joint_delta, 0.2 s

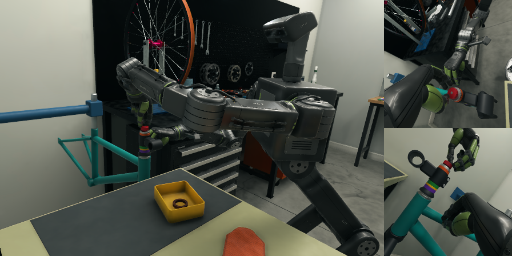R joints 13 31 -28 117 -164 30 -160, 526 -94 18, 62 36 -69, 61 33 72, 0, tips 14 41 124, 21 51 126, 4 50 125, -12 51 122, -28 53 109. L joints 94 18 -79 65 117 -78 -51, 528 -7 149, 1 -1 -100, 16 99 -1, 13, tips 4 -41 119, 24 -69 125, 6 -69 125, -10 -41 60, -22 -39 55. Torso joints 348. Base. Camera 414 896 414, -6 -96 -28, -100 4 6

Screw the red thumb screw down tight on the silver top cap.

R501501500498502498500500t500502499i499497499m500499500r500500500l500501500 L498498497496500495500543t511535506i500489501m500490501r500500503l500500504 B500500500
